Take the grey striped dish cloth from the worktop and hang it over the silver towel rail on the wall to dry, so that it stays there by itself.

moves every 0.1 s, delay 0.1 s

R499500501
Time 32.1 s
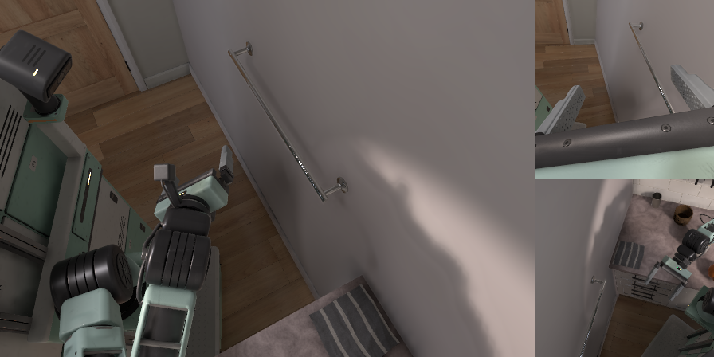C563 R469648331496546589587458526110e450650202

R502503500499501501500
R507508499498503502495
R517518496497507504500
R526528492496510505497
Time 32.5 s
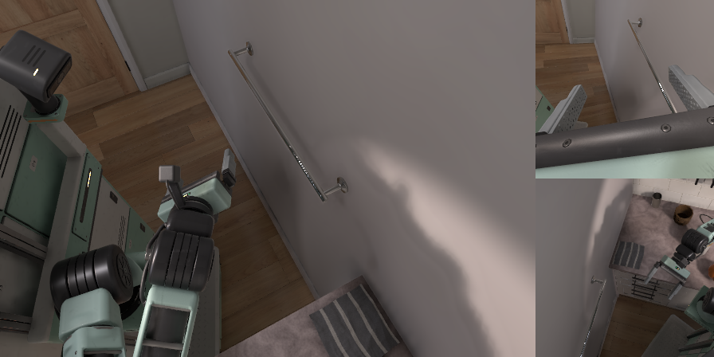C563 R472651330498548588589461523105e449650202

R533536487495513507500e484497495
R537540485495514508496e483494496
R539542482495515508500
R539543480495516507496
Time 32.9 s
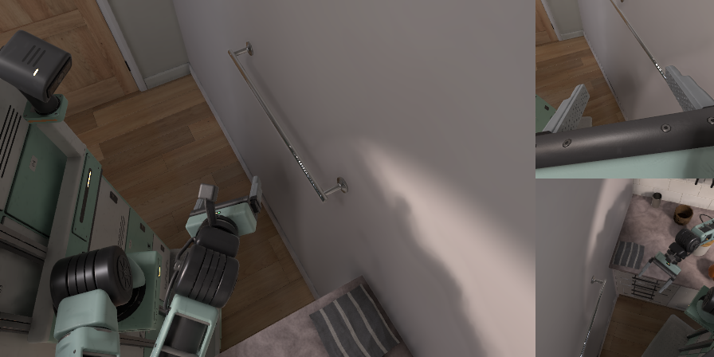C563 R487667324508553584596472508098e444649200

R537542478496516507500
R536541477496516506496
R535541475497516506500e490491500
R534541473497516506496e492490502
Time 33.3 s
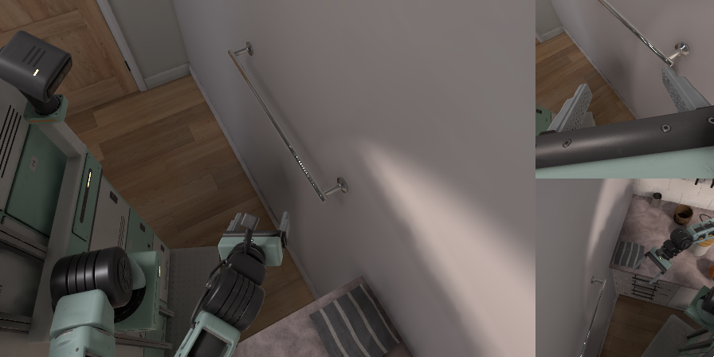C563 R501684315521558578598481489090e440647200

R532541472498516506500e494491502
R531541471498516505496
R530541469498517505500
R529542468498517505496
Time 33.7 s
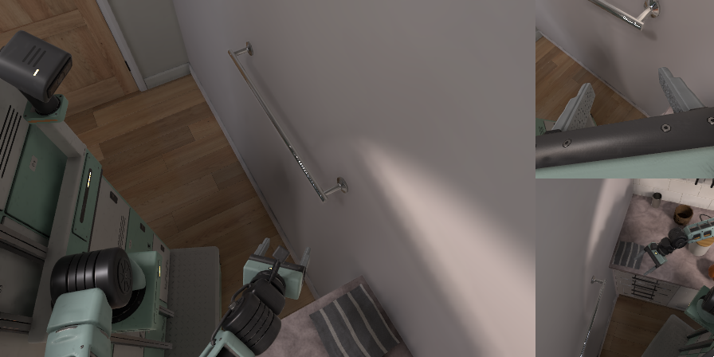C563 R516702301534563570593489465078e439645200

R527542467499517505500
R525541467499516504496
R524542466499517504500
R523542466499517504496
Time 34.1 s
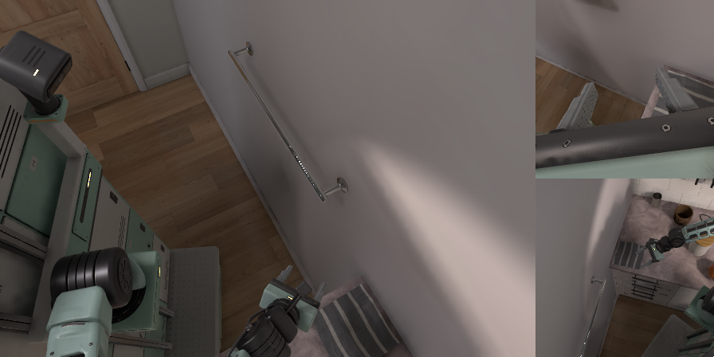C563 R525717289543565563585494448074e441643202

R522543465499517504500
R521543465499517503496
R520544465499518503500
R518543465499518503496e536488526
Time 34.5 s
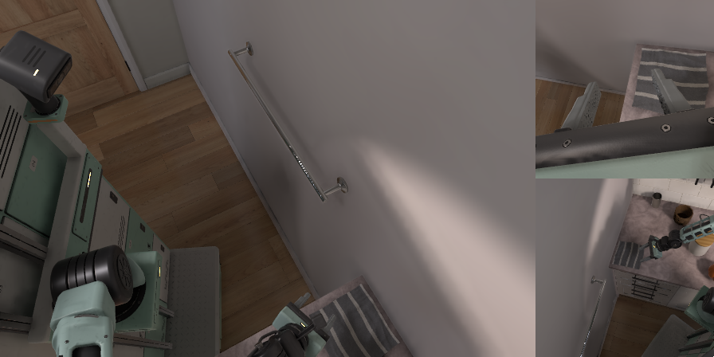C563 R534735275553568551571498429066e451637209

R516542466499518503500e535498521
R515541467499517503500e534506518
R512534474499514502500
R508524482499510501500
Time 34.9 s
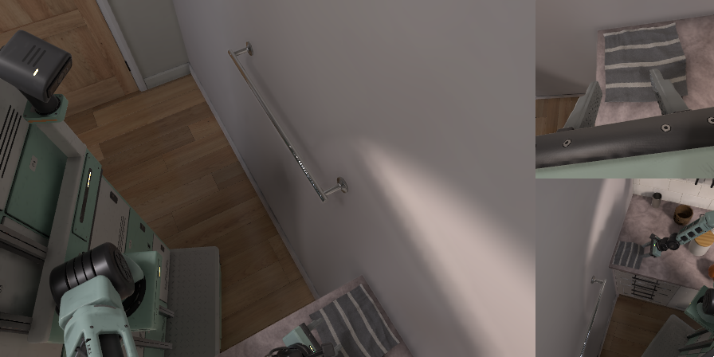C563 R540751262561570538553500415062e464639215

R503513490499506501500
R501505496
hold
R499499502500500500500
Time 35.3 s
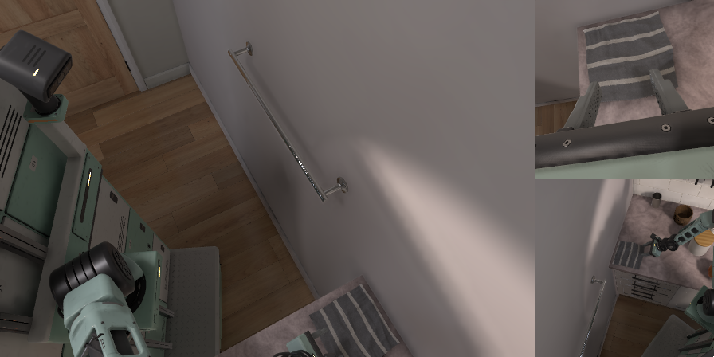C563 R541755259562571534549500413062e467640217

hold
hold
hold
R498498502
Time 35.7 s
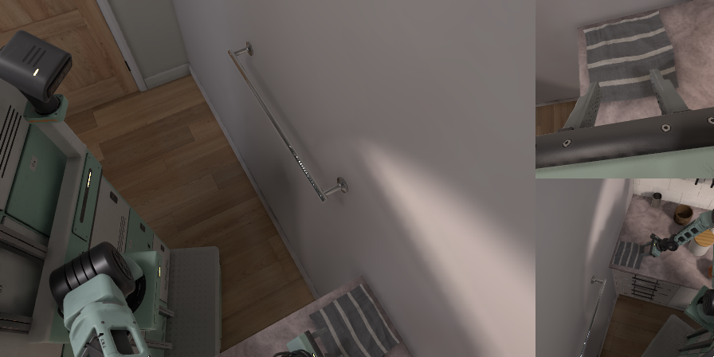C563 R541755259562571534549500413062e467640217

hold
R498498502
hold
hold
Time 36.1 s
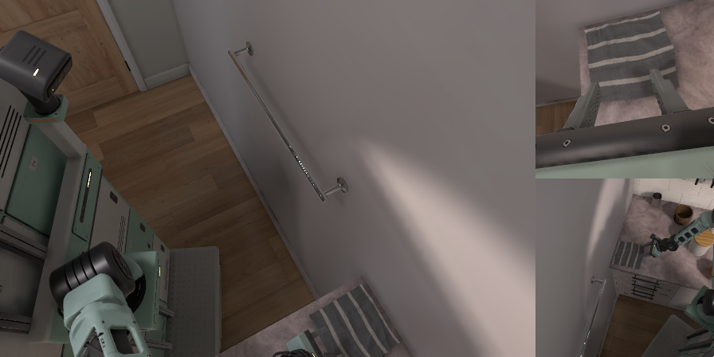C563 R541755260562571534549500413062e467640217

hold
R500504502
R501512502
R503523503500501500500
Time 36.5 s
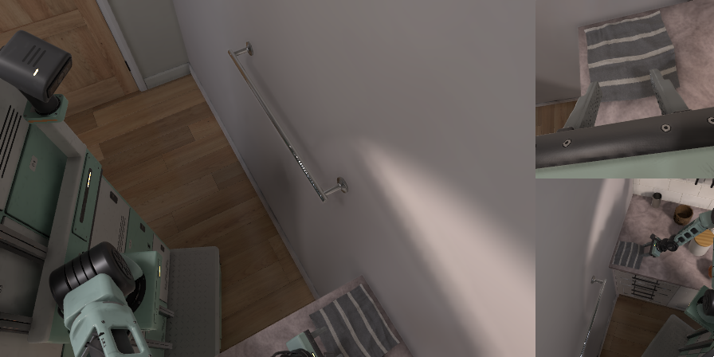C563 R541758260562571534549500413062e468641218

R504531503
R506536505e520533500
R506538504500501500500
R504536503
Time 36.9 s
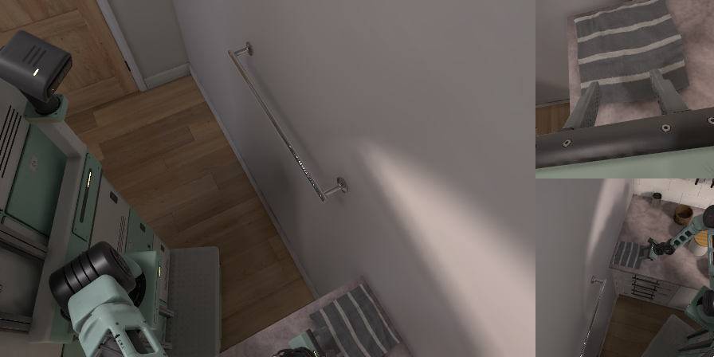C563 R543771261562571534548500412062e476653218

R503531503
R501522502
R500514501
R499507501
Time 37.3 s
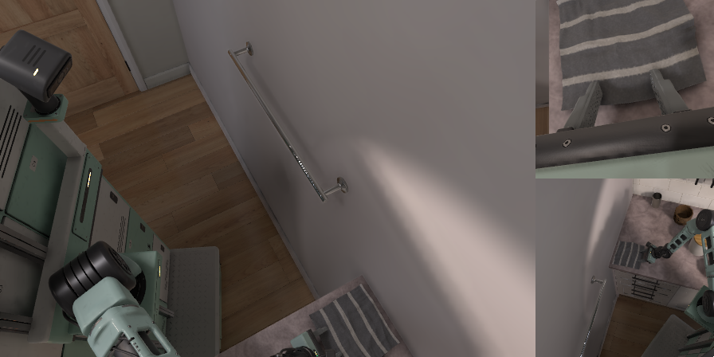C563 R545781262562571534547500412062e480662218

hold
R499501500500500500497
hold
hold
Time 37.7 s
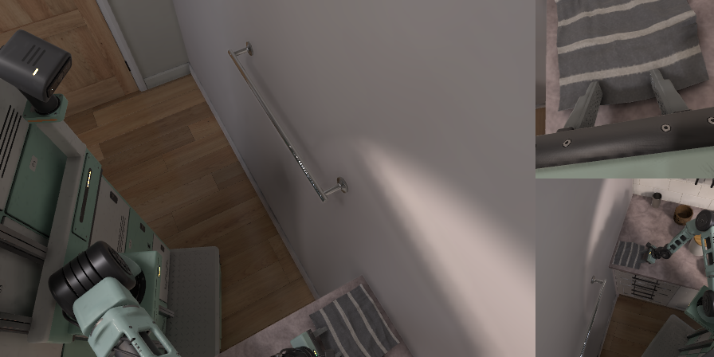C563 R545781262563570534547500412062e480663218

R499501501499500500508
hold
hold
hold
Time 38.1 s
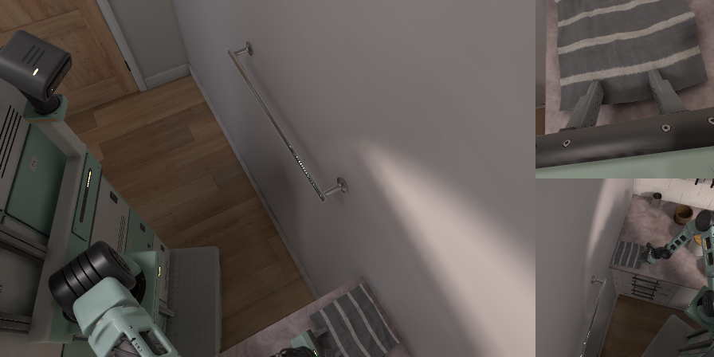C563 R545781262563570534547500412060e480663218

hold
hold
hold
R499501501499500501495
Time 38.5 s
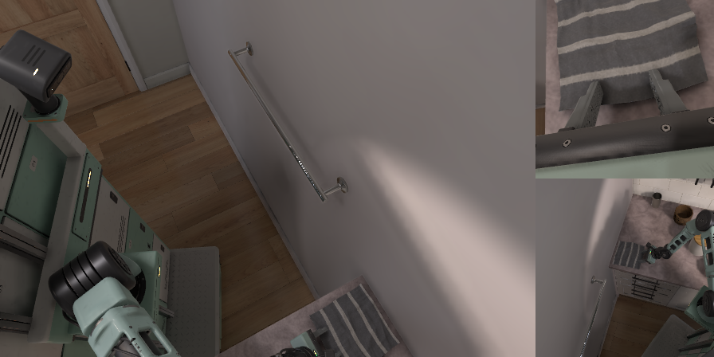C563 R545781262563570534547500412060e480663218

hold
hold
R499501500500500500500
hold
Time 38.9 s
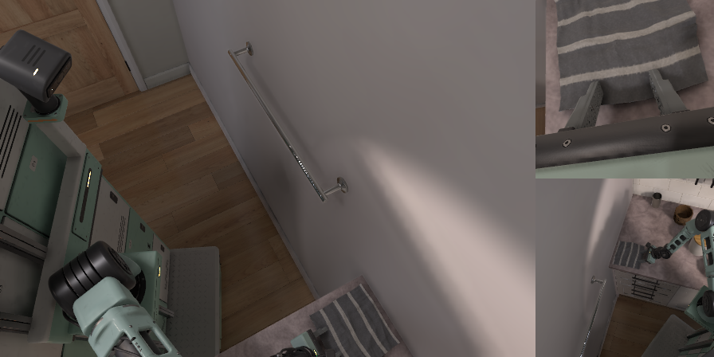C563 R545781262562571534547500412055e480663218

R499501500500500500495
hold
R499501501499501500495
hold
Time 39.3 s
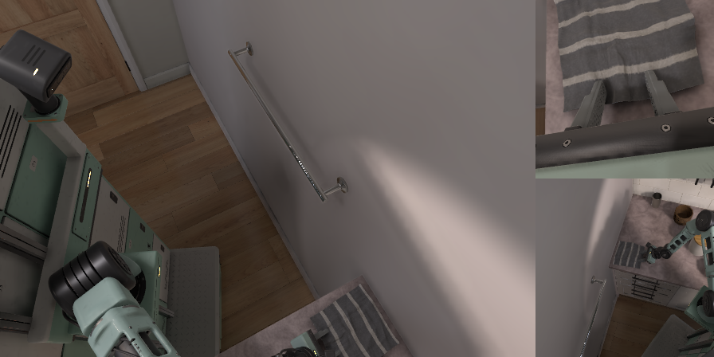C563 R545781262563570533547500412045e480663218

R499501501499500500495
hold
R498501500500500501495
hold
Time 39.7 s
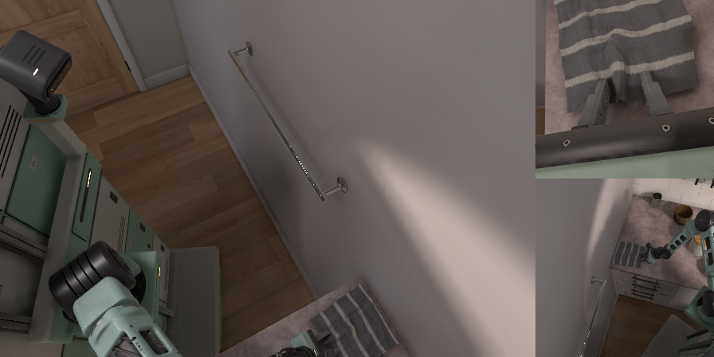C563 R545781262563570533547500412035e480663218

R499501500500500500495
hold
R499501501499500500495
hold
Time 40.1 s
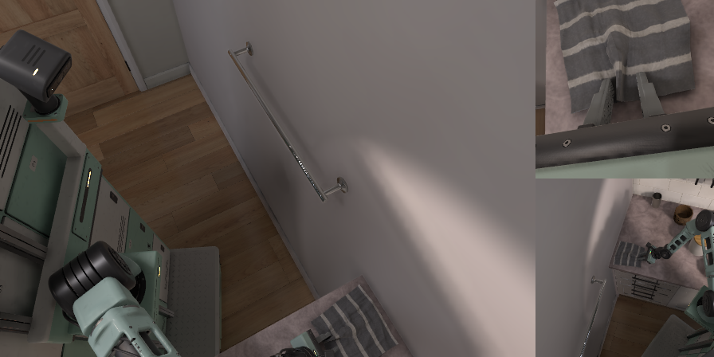C563 R545781262563570533547500412025e480663218

R498501501499500501495
R498501501500500501500
R499501500500500501495
hold
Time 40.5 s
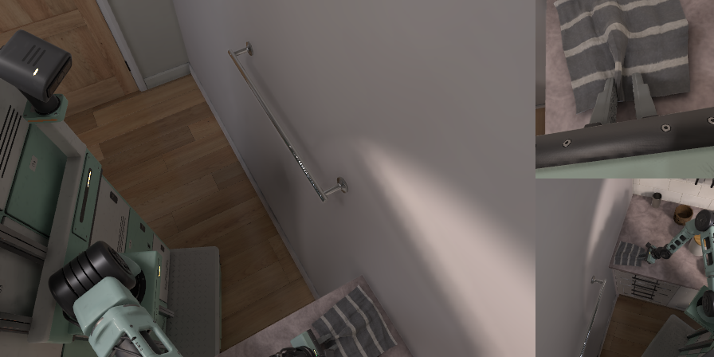C563 R545781262562571533547500412015e480663218

R499501500500500500495
hold
R498501500500500500497
hold
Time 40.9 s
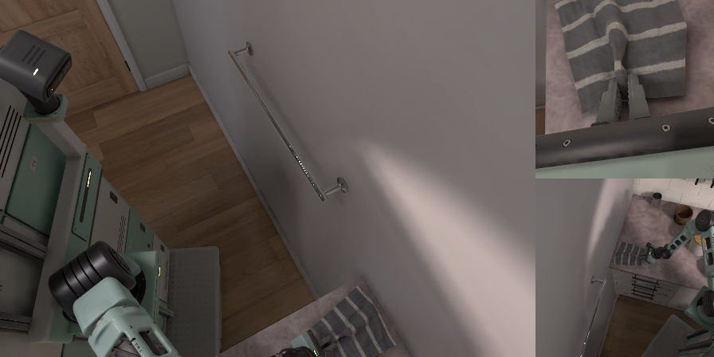C563 R545781262563570534547500412007e480663218

R498501501499500501497
hold
R499501501
hold
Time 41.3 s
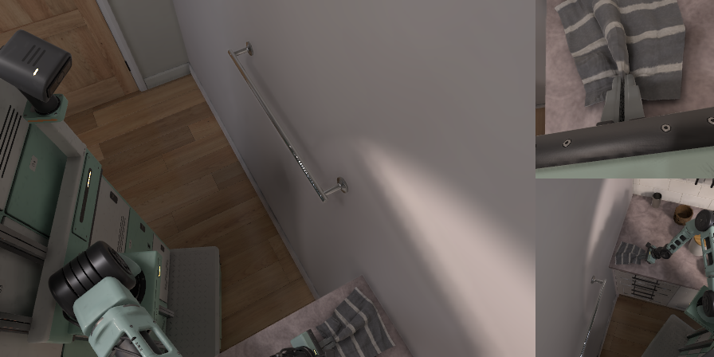C563 R545781262563571533547500412002e480662219

R499501501500500500497
hold
hold
R499494503500500501505
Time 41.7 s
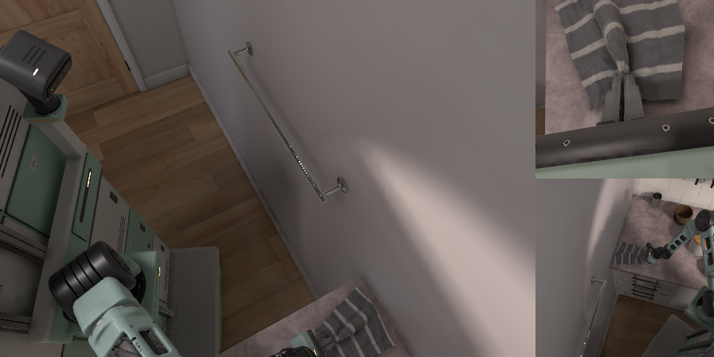C563 R545781262563570533547500412002e480663218

R499484505499500501500e499485504
R500469510
R499456514
R500448518499499499500
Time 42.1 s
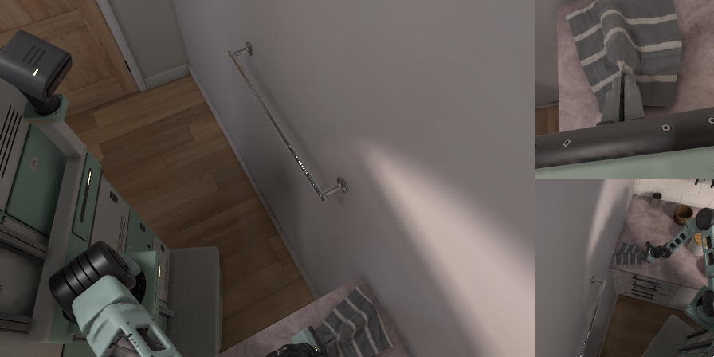C563 R545771265562571533547499412002e480653222

R500444520498499499500
R500444520498499500500
R500443521498499500500
R500444521498499500500
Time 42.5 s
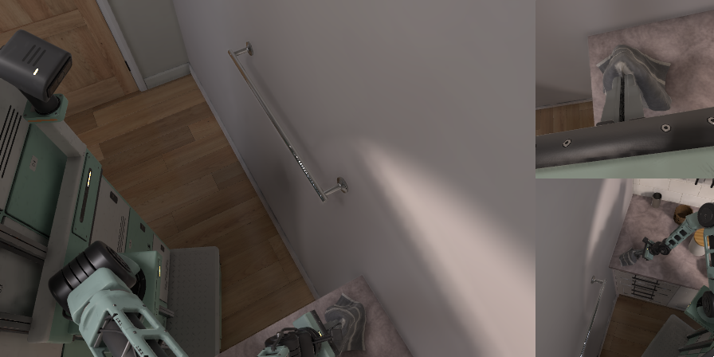C563 R545747273562572532548497413002e476631233

R499444523e481450537
R499444523498499500500e477453537
R500444524498499499500e473457535
R500445524498499499500e470463529
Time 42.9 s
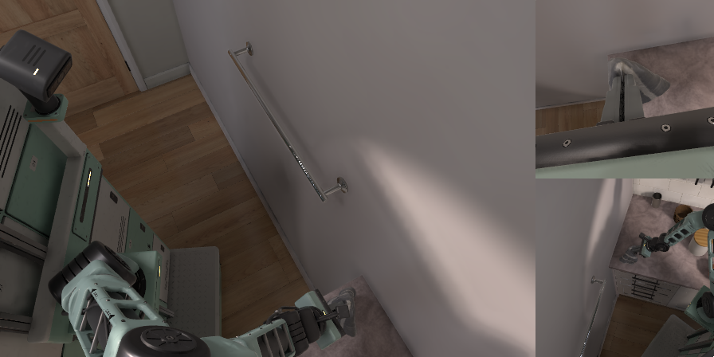C563 R546727281562572530549495413002e467612247

R500445524498499500500
R500445524498499500500
R499446525497499499500
R499447527
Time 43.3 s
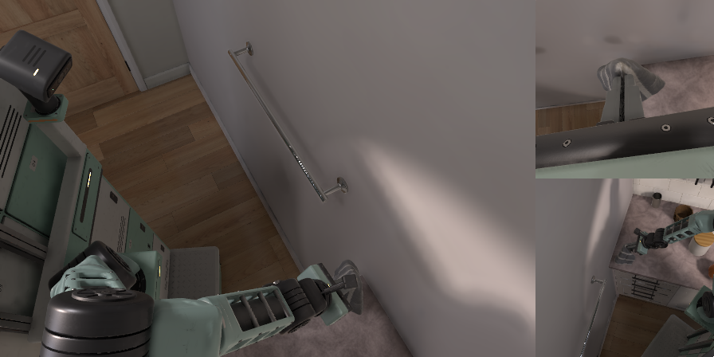C563 R546706290562573529550492414002e454601255

R498448531498499500500
R496451534498499500500
R494455538
R491460543499500499500e482488521
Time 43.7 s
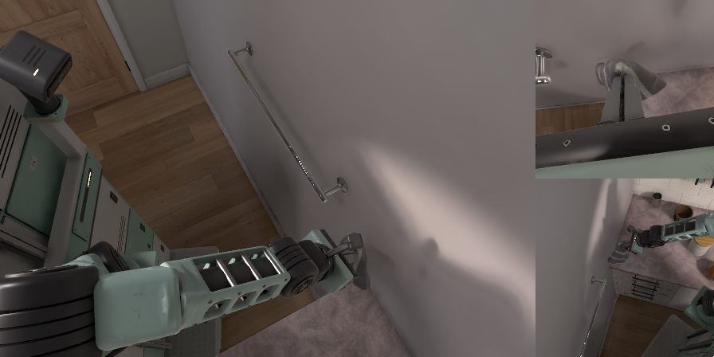C563 R544685305562574527551489415002e444595260

R489464547
R487469550
R485474552500500500500
R483479554500501500500
